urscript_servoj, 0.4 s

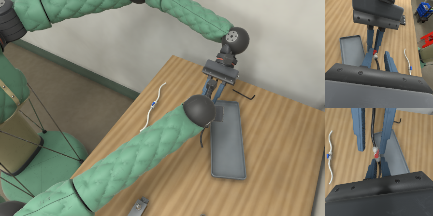R joints 87 11 -82 72 -79 62 -45, 915 229 148, 7 60 -79, 97 14 19, 13. L joints 93 48 -92 77 140 -76 -77, 901 261 184, -12 -76 -64, -99 16 -1, 31. Torso joints 544. Camera 958 -262 812, -24 55 -80, 92 39 -1
servoj([1.5226, 0.1962, -1.4295, 1.2508, -1.3849, 1.0790, -0.7919]) # right
rq_move(224) # right
servoj([1.6307, 0.8437, -1.5989, 1.3439, 2.4429, -1.3185, -1.3436]) # left
rq_move(183) # left
set_torso([0.544])

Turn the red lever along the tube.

servoj([1.5229, 0.1949, -1.4299, 1.2472, -1.3864, 1.0763, -0.7857]) # right
rq_move(255) # right
servoj([1.6391, 0.8523, -1.6149, 1.3644, 2.4524, -1.3116, -1.3429]) # left
rq_move(185) # left
